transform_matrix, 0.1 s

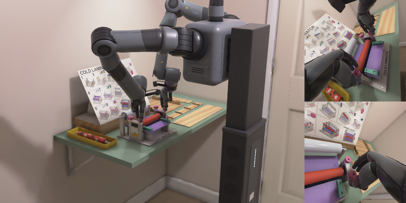R 387 -123 128, 0 0 -100, 71 -70 0, 32, tips 17 23 124, 26 71 124, 6 71 125, -13 40 67. L 388 85 128, -1 -1 -100, -71 70 0, 32, tips 17 -22 124, 26 -71 125, 6 -71 125, -13 -40 66. Base. Camera -740 1518 799, 56 -77 -31, -80 -59 0
right matrix: 0.703 0.711 0.001 0.387 0.711 -0.703 0.001 -0.123 0.002 0.000 -1.000 0.128; gripper: 0.032; thumb: 0.017 0.023 0.124; index: 0.026 0.071 0.124; middle: 0.006 0.071 0.125; ring: -0.013 0.040 0.067
left matrix: -0.701 -0.713 -0.011 0.388 -0.713 0.701 -0.008 0.085 0.013 0.002 -1.000 0.128; gripper: 0.032; thumb: 0.017 -0.022 0.124; index: 0.026 -0.071 0.125; middle: 0.006 -0.071 0.125; ring: -0.013 -0.040 0.066
base: 0.000 0.000 0.000

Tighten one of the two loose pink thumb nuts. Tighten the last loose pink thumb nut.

right matrix: 0.480 0.877 0.000 0.386 0.877 -0.480 0.001 -0.121 0.001 0.000 -1.000 0.128
left matrix: -0.477 -0.879 -0.002 0.387 -0.879 0.477 0.008 0.088 -0.006 0.005 -1.000 0.128; index: 0.025 -0.071 0.125
